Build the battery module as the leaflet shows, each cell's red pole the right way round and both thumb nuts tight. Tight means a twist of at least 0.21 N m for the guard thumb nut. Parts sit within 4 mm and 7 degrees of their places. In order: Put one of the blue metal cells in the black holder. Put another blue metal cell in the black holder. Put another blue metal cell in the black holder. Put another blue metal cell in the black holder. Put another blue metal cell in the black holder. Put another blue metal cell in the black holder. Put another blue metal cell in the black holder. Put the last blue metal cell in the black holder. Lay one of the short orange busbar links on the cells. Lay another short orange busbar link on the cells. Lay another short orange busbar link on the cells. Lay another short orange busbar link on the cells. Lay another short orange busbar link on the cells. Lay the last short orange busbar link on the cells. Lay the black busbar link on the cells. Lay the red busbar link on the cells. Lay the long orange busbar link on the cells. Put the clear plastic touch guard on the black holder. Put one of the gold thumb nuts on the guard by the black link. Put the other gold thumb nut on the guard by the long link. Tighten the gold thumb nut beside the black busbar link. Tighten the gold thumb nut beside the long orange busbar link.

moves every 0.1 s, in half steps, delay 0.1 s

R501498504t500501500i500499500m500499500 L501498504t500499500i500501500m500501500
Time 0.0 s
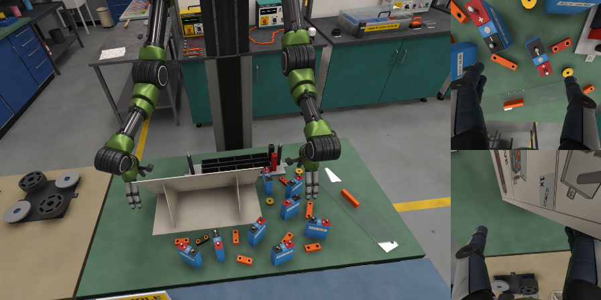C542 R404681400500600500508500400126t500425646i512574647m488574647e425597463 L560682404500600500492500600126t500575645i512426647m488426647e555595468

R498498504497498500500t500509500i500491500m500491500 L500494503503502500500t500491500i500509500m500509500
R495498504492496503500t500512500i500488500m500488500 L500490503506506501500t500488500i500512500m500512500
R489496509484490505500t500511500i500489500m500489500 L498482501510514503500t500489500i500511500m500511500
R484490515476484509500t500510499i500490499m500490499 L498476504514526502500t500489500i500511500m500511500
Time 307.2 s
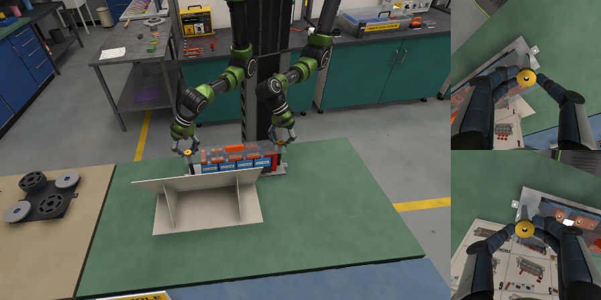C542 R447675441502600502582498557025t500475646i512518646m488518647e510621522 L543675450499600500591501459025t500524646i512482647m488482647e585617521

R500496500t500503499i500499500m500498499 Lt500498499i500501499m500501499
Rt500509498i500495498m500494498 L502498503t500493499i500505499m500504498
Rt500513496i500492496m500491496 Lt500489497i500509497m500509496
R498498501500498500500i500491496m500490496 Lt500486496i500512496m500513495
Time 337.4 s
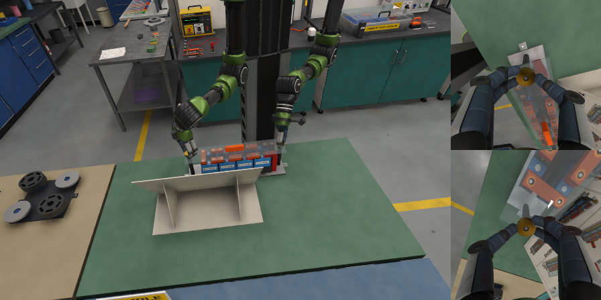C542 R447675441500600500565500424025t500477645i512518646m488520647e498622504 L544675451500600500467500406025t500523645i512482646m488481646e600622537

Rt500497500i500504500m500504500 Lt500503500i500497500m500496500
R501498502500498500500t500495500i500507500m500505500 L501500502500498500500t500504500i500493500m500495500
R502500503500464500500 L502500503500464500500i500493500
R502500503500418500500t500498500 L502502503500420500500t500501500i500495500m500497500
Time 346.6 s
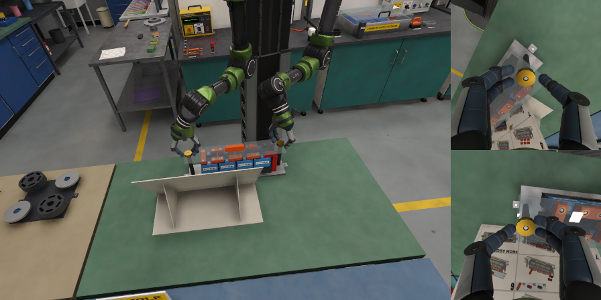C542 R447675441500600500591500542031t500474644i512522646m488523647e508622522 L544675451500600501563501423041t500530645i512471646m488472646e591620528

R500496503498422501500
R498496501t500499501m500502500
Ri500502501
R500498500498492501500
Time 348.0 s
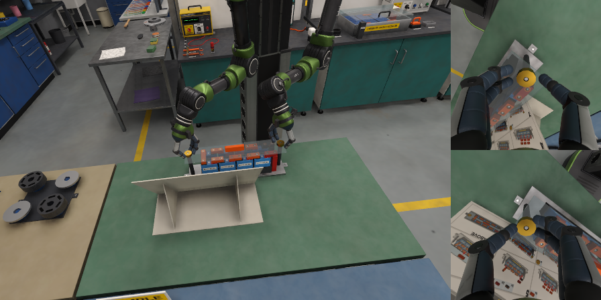C542 R447675441499600500571501570024t500478645i512519647m488519647e511621523 L544675451500600501563501423042t500530645i512471646m488472646e591620528

Rt500521491i500483493m500485494
Rt500524490i500482493m500484493
Rt500520492i500484495m500486495
R501496504500504500500i500484494
R501496504500524500500m500485494
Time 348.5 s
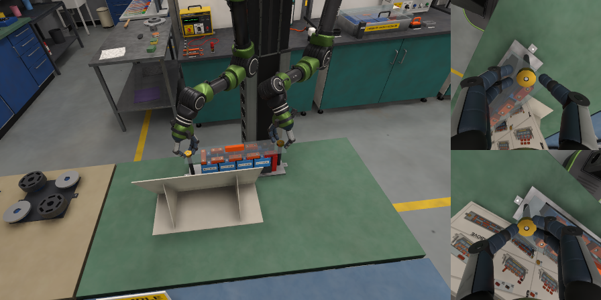C542 R447675441500600500571501570021t500480644i512518646m488518646e511621523 L544675451500600501563501423042t500530645i512471646m488472646e591620528

R502496503500546500500
R502496503500564500500t500521491i500483494m500484494
R502496503500572500500t500519492i500484494m500485494
R502496503498576501500t500522490i500482493m500483493
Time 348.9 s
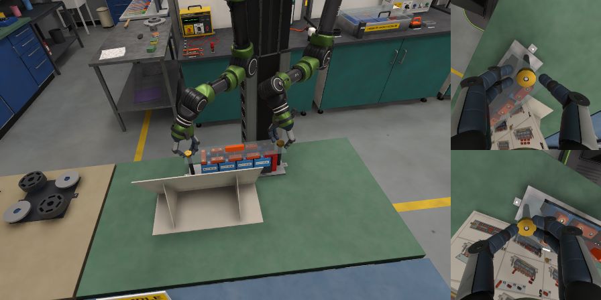C542 R447675441500600500587500549020t500480644i512518646m488518646e509622522 L544675451500600501563501423042t500530645i512471646m488472646e591620528

R502496503498578501500t500525488i500479492m500481492
R502496503498578501500t500527487i500477491m500479491
R502496503500580500500
R502496503500580500500t500527486
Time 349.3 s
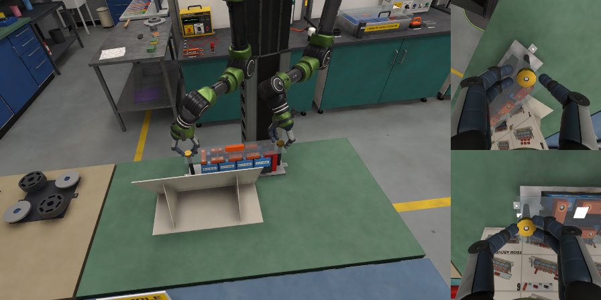C542 R446675441500600499599500511020t500480644i512517646m488517646e506622519 L544675451500600501563501423042t500530645i512471646m488472646e591620528

R502496503500580500500
R502496503500580500500
R502496503500576500500
R504496502500564500500
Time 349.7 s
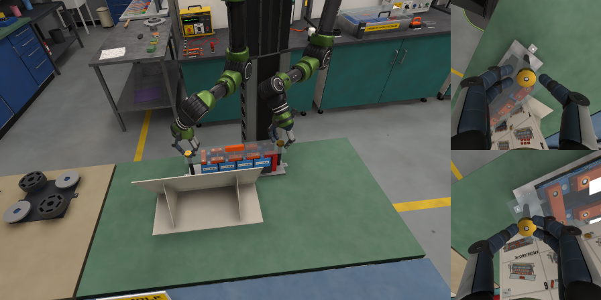C542 R446675441500600499595500470020t500481644i512517646m488518646e503623513 L544675451500600501563501423042t500530645i512471646m488472646e591620528

R503496500500550500500
R501498502500500500500
R501498502
hold
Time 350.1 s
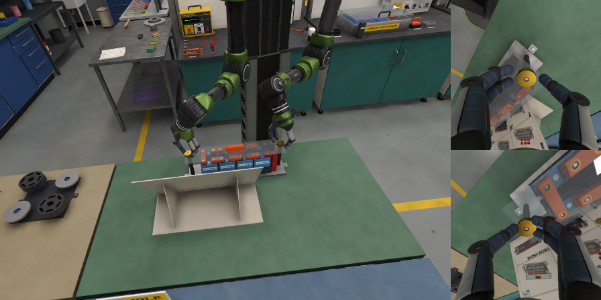C542 R447675441500600500591500460020t500480644i512517646m488518646e502623512 L544675451500600501563501423042t500530645i512471646m488472646e591620528

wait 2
Rt500526488i500480491m500480491 Lt500501500i500499500m500498500
Rt500513495i500490496m500490496
R501496502t500499500i500500501m500500501 L501496502
R501494502t500498500i500501500m500501500
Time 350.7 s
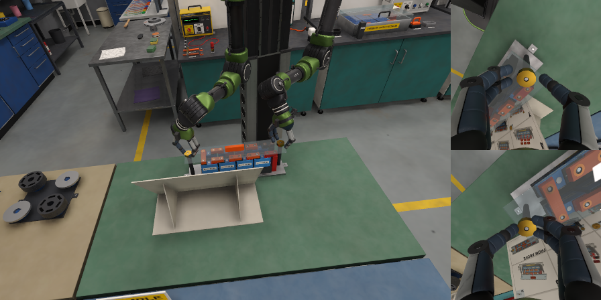C542 R447675441500600499593500462022t500479644i512518647m488519646e502623512 L544675451500600501563501423044t500531645i512471646m488470646e591620528

R501494502t500498500i500502500m500502500 L501494502
R501488502t500497500i500503500m500503500 L501490502
R500480503t500499500m500502500 L502482503t500503500i500496500m500497500
R497460502t500490501i500513500m500510500 L507462505
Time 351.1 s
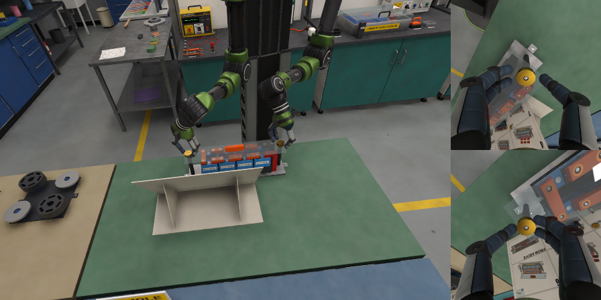C542 R447674441500600500593500462028t500476644i512521647m488521647e502623512 L544674451500600501563501423045t500532645i512470646m488469646e591620528

R490438503i500513499m500511500 L515440506
R476416501 L528416506
R462400500t500496500i500504500m500505500 L541400506
R450394498 L552394508
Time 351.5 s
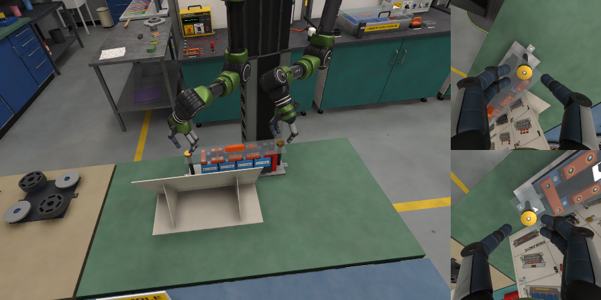C542 R444663441500600499593500462048t500467645i512533646m488532647e501623509 L547663451500600500563501423050t500534645i512467646m488467646e592620529

R445398498 L557398508
R450414498 L552416508
R462434500 L542436508
R477460500 L528462506
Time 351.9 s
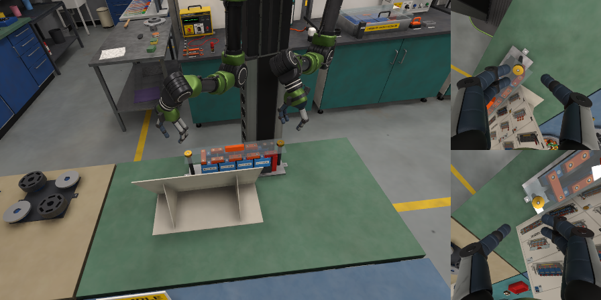C542 R436650440500600499593500462050t500466645i512533647m488532647e496622503 L555650452499600500563501423050t500534645i512467646m488467646e594621530

R488478501
L508492504
hold
hold
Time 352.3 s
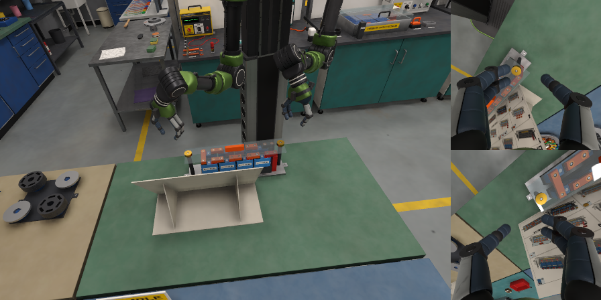C542 R434647440500600499593500462050t500466645i512533647m488532647e495622501 L556647452500600501563501423050t500534645i512467646m488467646e595621530

hold
hold
hold
hold
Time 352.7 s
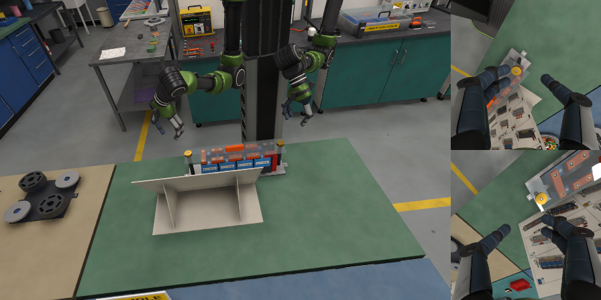C542 R434647440500600500593500462050t500466645i512533647m488532647e495622501 L556647452500600501563501423050t500534645i512467646m488467646e595621530

hold
hold
hold
hold
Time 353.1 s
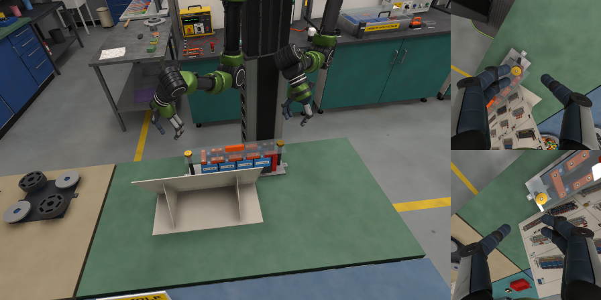C542 R434647440500600500593500462050t500466645i512533647m488532647e495622501 L556647452500600501563501423050t500534645i512467646m488467646e595621530

done
